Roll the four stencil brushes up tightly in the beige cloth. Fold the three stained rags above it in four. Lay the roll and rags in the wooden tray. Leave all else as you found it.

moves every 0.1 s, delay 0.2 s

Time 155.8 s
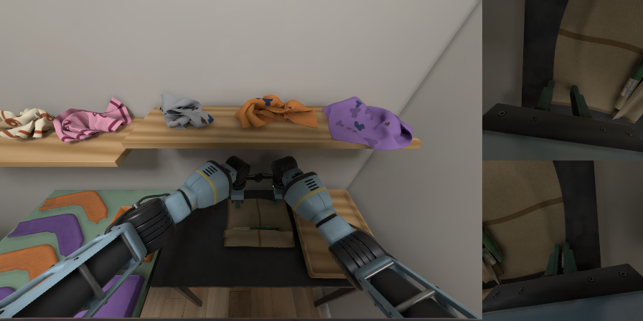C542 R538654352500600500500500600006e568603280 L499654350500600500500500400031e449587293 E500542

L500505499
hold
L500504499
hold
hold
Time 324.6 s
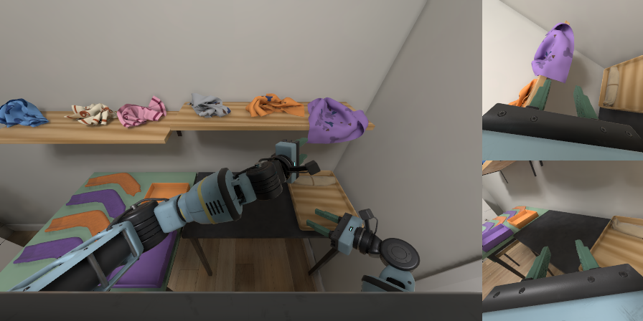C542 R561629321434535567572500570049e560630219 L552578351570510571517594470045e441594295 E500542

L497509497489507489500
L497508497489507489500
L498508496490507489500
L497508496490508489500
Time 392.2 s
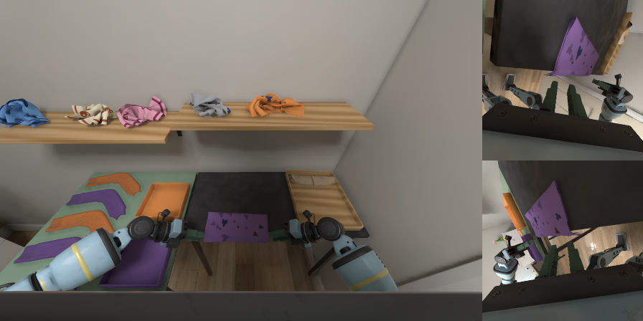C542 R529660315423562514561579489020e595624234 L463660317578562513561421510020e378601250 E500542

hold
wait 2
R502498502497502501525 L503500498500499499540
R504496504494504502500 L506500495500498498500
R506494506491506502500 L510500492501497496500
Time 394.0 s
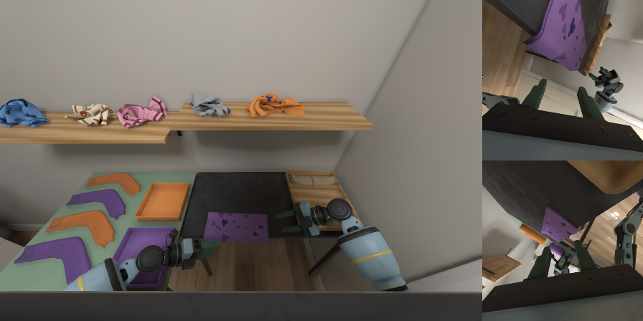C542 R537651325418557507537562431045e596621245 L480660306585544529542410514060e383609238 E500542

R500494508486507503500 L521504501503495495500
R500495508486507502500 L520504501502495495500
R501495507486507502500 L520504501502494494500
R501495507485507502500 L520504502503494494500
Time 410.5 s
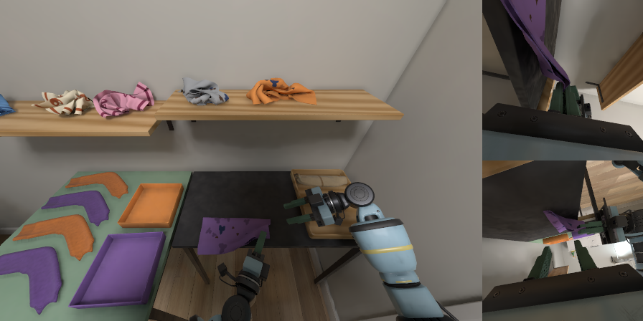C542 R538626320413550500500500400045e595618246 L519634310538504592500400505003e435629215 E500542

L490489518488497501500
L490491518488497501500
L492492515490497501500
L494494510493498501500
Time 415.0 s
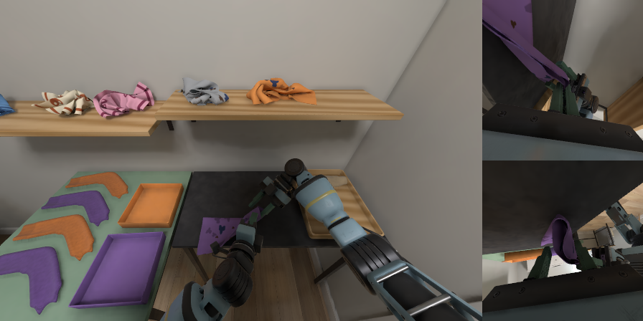C542 R512636328432560458553500415045e575603278 L513627322531529590500405531003e437629225 E500542

R500500500500500500495
hold
R500500500500500500495
hold
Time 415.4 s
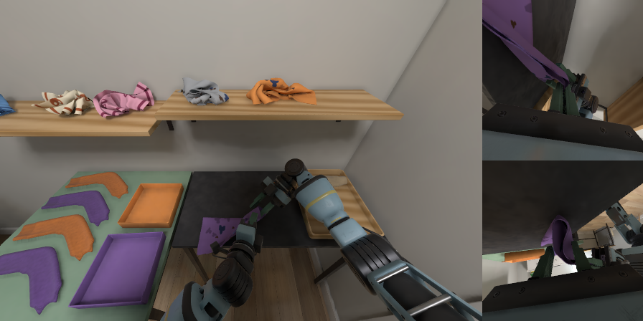C542 R512636328432560458553500415034e575603278 L513627322531529590500405531003e437629225 E500542

R500500500500500500495
hold
R500500500500500500495
hold
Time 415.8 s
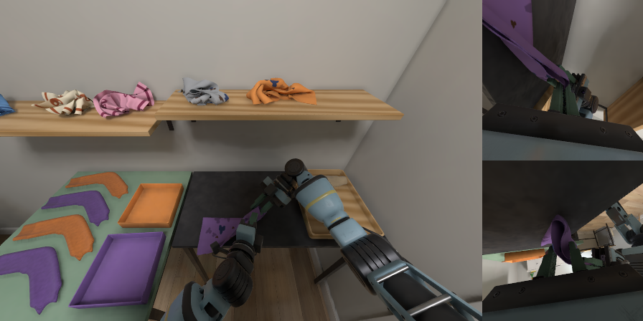C542 R512636328432560458553500415024e575603278 L513627322531529590500405531003e437629225 E500542

R500500500500500500495
hold
R500500500500500500495
hold
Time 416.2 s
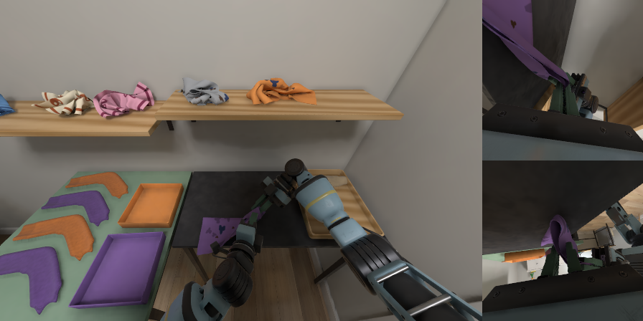C542 R512636328432560458553500415014e575603278 L513627322531529590500405531003e437629225 E500542

R500500500500500500497
hold
R500500500500500500497
hold
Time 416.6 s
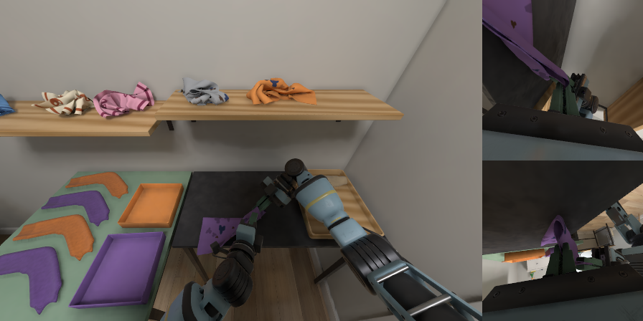C542 R512636328432560458553500415003e575603278 L513627322531529590500405531003e437629225 E500542

hold
R500500500500500500505
hold
hold
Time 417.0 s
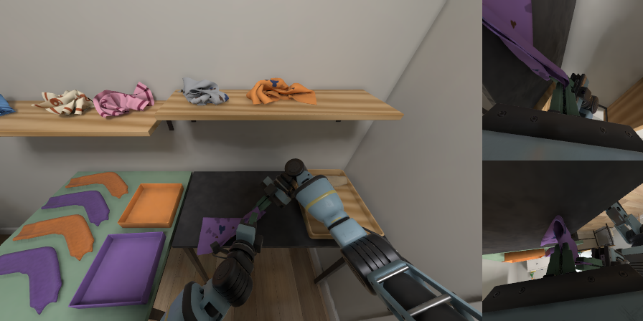C542 R512636328432560458553500415002e575603278 L513627322531529590500405531003e437629225 E500542

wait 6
L500500500500500500519
hold
hold
hold
hold
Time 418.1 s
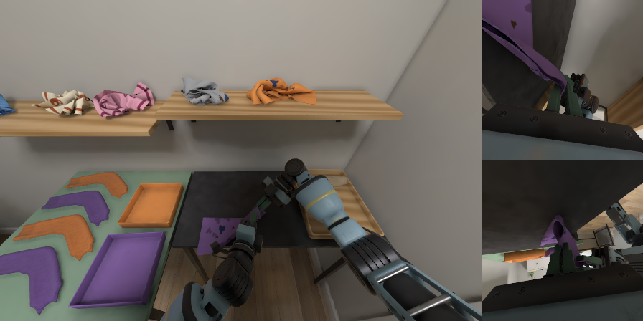C542 R512636328432560458553500415002e575603278 L513627322531529590500405531017e437629225 E500542

hold
L499499497
L497497492
L495495485
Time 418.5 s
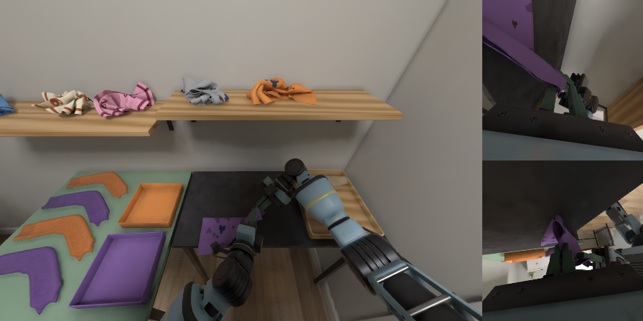C542 R512636328432560458553500415002e575603278 L513627322531529590500405531022e437629225 E500542

L493494480
R500497499501502499500 L492492479
R500493499503505498500 L492492481501502499500
R500490499506508497500 L492493484502503499500
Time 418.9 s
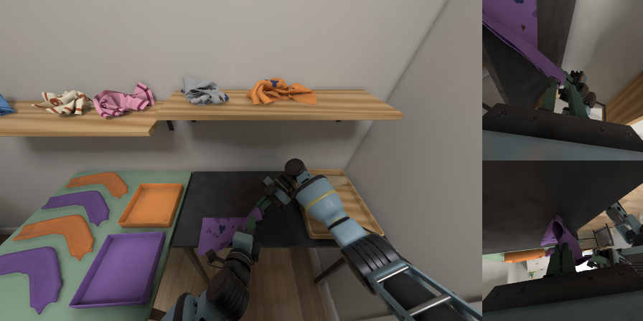C542 R512636328432560458552500415002e575603278 L511625314531529590500405531022e434629221 E500542

R500487499508510496500 L492493488503504499500
R501485499509511495500 L492493490503505499500
R501484499509511495500 L492493490503505499500
R500484498509511495500 L492494490503504499500
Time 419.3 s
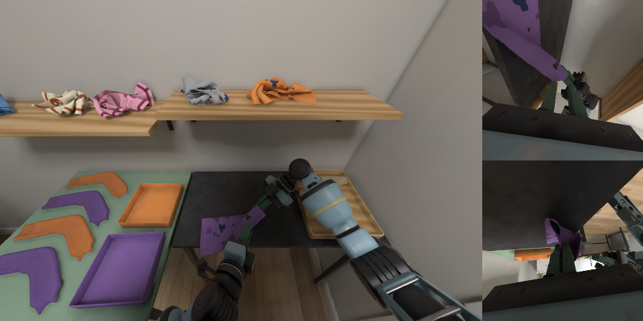C542 R512631328431567474541506409002e579607273 L507622308536526590500404528022e427629216 E500542

R501484498509511495500 L492494490503504499500
R501484498509511496500 L491493490502505498500
R501484499509511496500 L491493490502505498500
R501484499509511495500 L492494491503504499500
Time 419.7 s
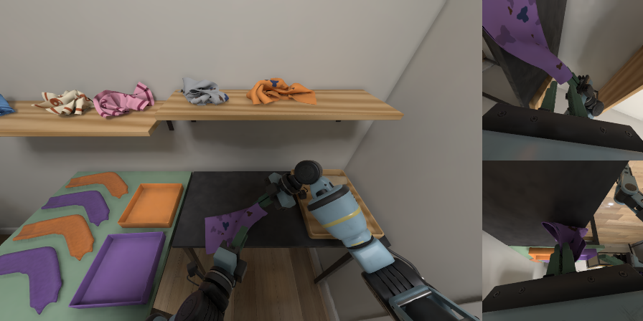C542 R513624327434575495526517405002e585610267 L503619304543521588501403523022e418627214 E500542

R503486501510510494500 L493495493
R505488503511509493500e509498499 L494495495
R505488504511508493500 L494495496
R506487504511507493500 L494495497
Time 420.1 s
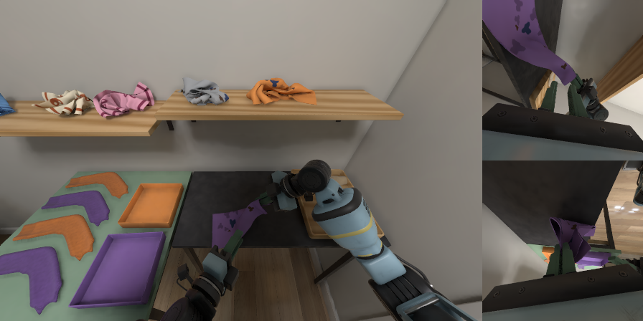C542 R514618327441579517513530405002e588611264 L500616300547518586500402521022e411625213 E500542

R506487504511507493500 L494495497
R506487504512508493500 L493496497
R506488504512508493500 L493496497
R506487504511508493500 L494495497
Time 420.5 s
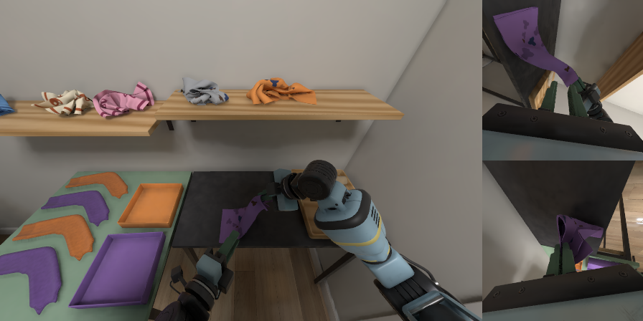C542 R517611329454580540505547412002e591610264 L497614298547518586500402521022e407623211 E500542

R506487504511508493500 L494495497
R506487504511508493500 L494495497
R506486504511508492500 L494495497
R506486504512508492500 L494495497e495497496
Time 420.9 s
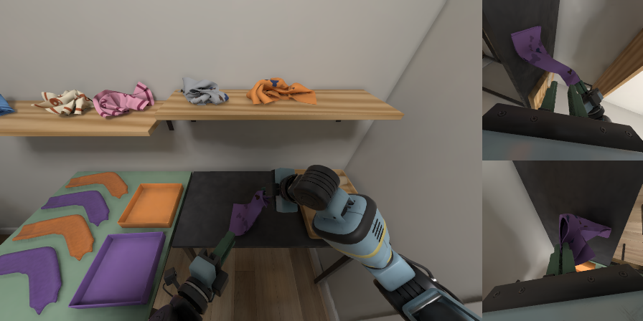C542 R519606331467576556501559419002e591609265 L494612297547518586500402521022e405622211 E500542

R506486504512508493500 L494496497e495497495
R506488503510507494500 L495496497e495497497
R505490502508505495500 L496496498e495498499
R503494501505504497500 L497498499e497499499
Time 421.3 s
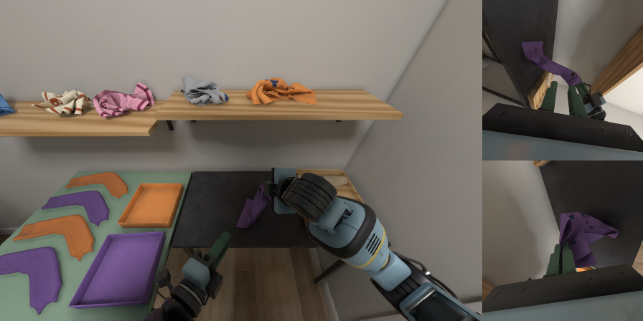C542 R522600332482568571499572431002e589608267 L492610296547518586500402521022e402621210 E500542

Le499500499
hold
hold
hold
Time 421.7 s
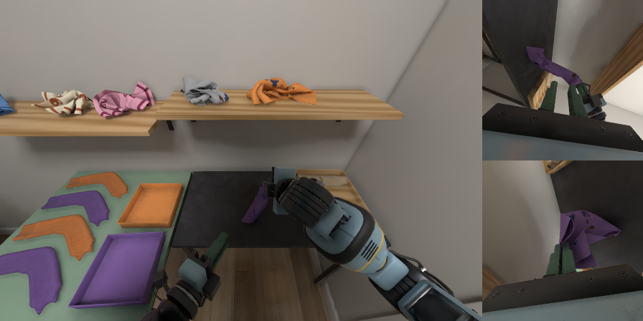C542 R523598333488564576498576435002e589608268 L490609295547518586500402521022e401620209 E500542

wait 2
R500496501e491504494 L500496501e496496506
R500486501501499500500e471511480 L500488501501500500500e489487517
R499477500502500499500e456509469 L499478501502500500500e486476522
R500472500502501499500e449500466 L499473501e488470521
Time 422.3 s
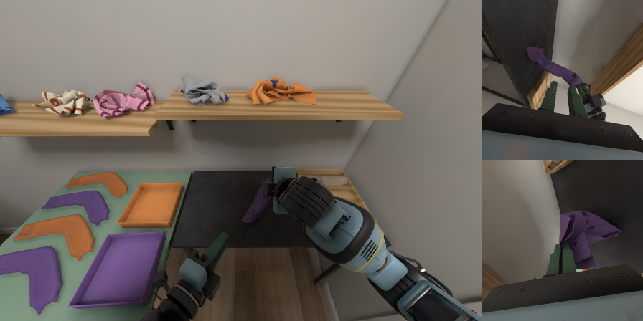C542 R523598333488564576498576435002e587609268 L491609296547518586500402521022e400620211 E500542

R500472500e448492466 L499473501e490469518
R501479499e450489466 L500479500e492470514
R500488499e454487465 L500485499e493471509
R500500499499500500500e457489466 L500496499498500500500e494477505
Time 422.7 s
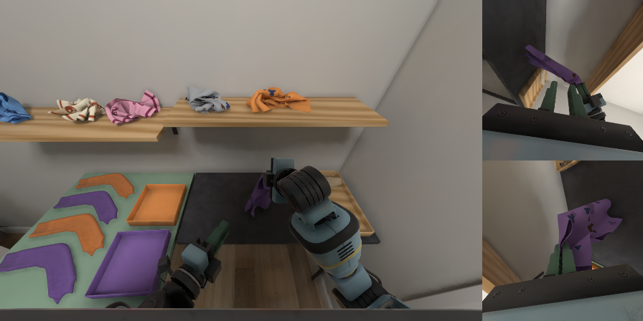C542 R523595341487562577498578437002e566620262 L491608304547516587500402518022e396619227 E500542

R500508499498500500500e467495476 L500504499e496489502
Re483500490 L500505499498500500500
hold
hold
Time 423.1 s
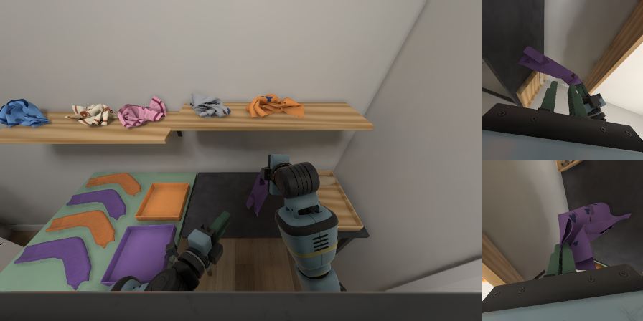C542 R523602349487564575498576435002e547623257 L491613312547518586500402521022e393617238 E500542

hold
hold
hold
hold
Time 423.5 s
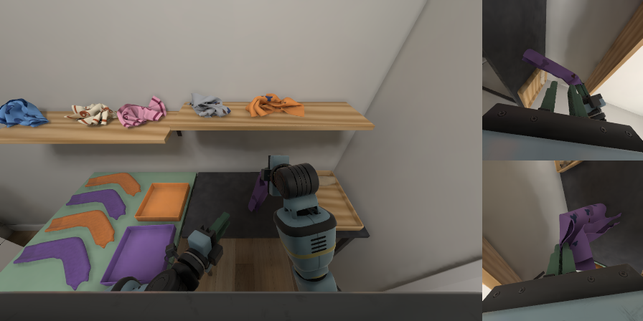C542 R523601348488564576498576435002e547623257 L491612311547519586500402521022e393617238 E500542

L500499500
hold
hold
hold
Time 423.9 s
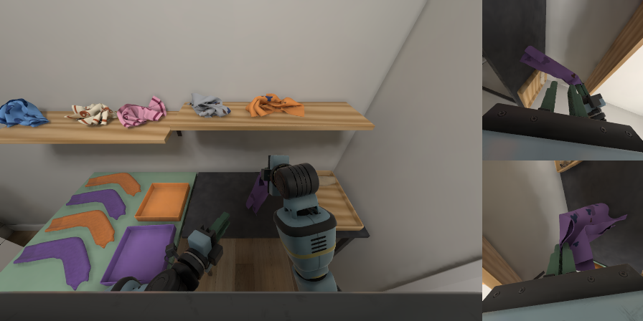C542 R523601348488564576498576435002e547623257 L491612311547519586500402521022e393617238 E500542

hold
hold
hold
hold
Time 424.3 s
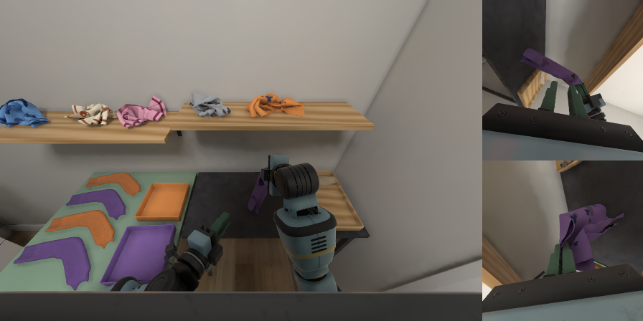C542 R523601348488564576498576435002e547623257 L491612311547518586500402521022e393617238 E500542

hold
hold
hold
hold
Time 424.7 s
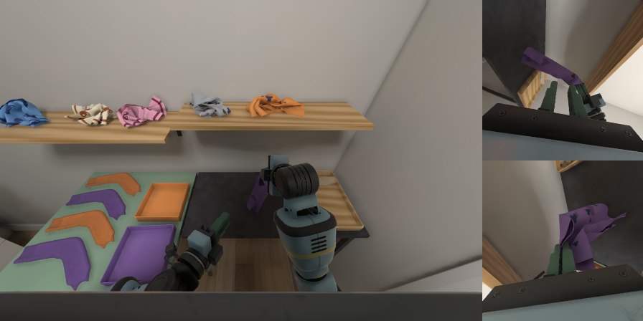C542 R523601348488564576498576435002e547623257 L491612311547518586500402521022e393617238 E500542

hold
hold
hold
hold
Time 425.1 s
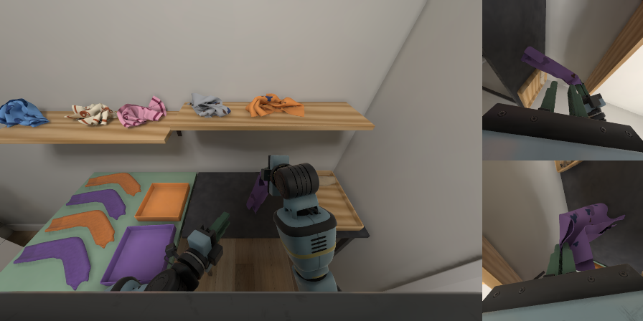C542 R523601348488564576498576435002e547623257 L491612311547518586500402521022e393617238 E500542

hold
hold
hold
hold
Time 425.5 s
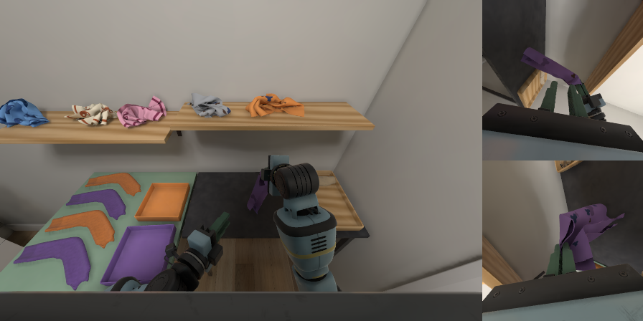C542 R523601348488564576498576435002e547623257 L491612311547518586500402521022e393617238 E500542

hold
hold
hold
R500499500500501500500e504500503 L501502501502500503518
R501498500500502499500e507499505 L503505502504500506500
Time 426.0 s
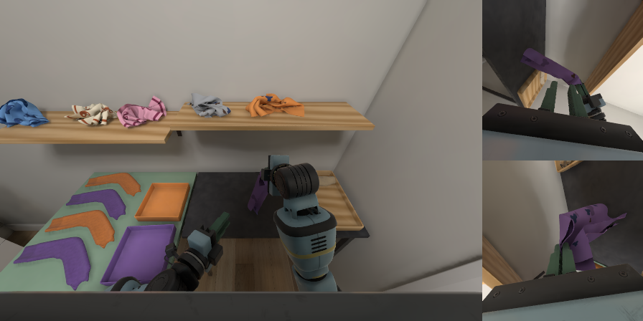C542 R523601348488564576498576435002e547623257 L491612311547518586500402521022e393617238 E500542

R502497499500502499500e508499505 L504508504506499509500
R502497499500503499500e507499505 L505510505508499511500
R503497499500503499500e503499503 L505511505508499512500
R502496499500503499500e499499502 L506510505508499512500
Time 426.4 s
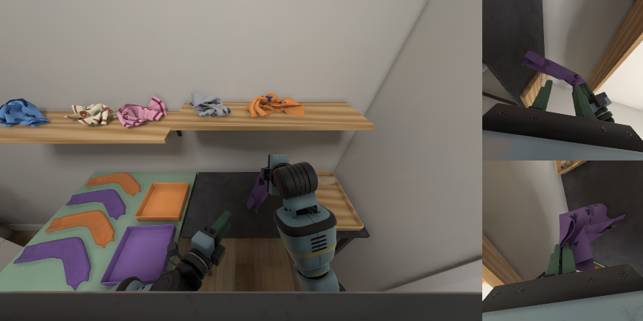C542 R524600348490564576498576436002e550622259 L492614312545517588508402515040e395618239 E500542

R502495499501504500500e498499502 L505510505509499512500
R502497499501504499500 L505512504509499513500
R502496499500503499500 L506510504508499512500
R502495499500504499500 L506510505508499512500
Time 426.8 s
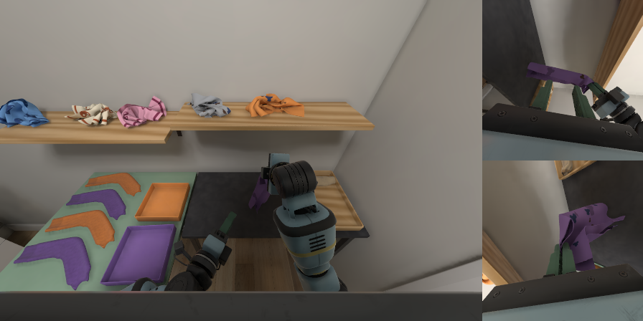C542 R525599348495564577495577436002e550622260 L494619314541514590526403503040e399620240 E500542

R502496499500504499500 L506511505508499512500
R502497499500503499500 L505511505508499512500
R503497499501503499500 L505510505508499512500
R503497499501504499500 L506510504508499513500
